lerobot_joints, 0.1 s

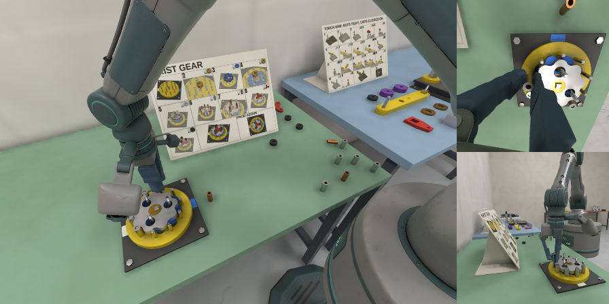R joints -30 46 90 0 44 -27, 557 308 68, 0 0 -100, -84 54 0, 14. Torso joints 230. Camera 175 368 499, 57 -45 -69, -65 -76 -4
{"j1.pos": -30.4, "j2.pos": 45.8, "j3.pos": 90.3, "j4.pos": -0.2, "j5.pos": 43.6, "j6.pos": -26.7, "grip.pos": 16, "t1.pos": 230.1}

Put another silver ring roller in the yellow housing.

{"j1.pos": -30.4, "j2.pos": 46.6, "j3.pos": 90.2, "j4.pos": -0.2, "j5.pos": 43.1, "j6.pos": -26.8, "grip.pos": 10, "t1.pos": 229.9}
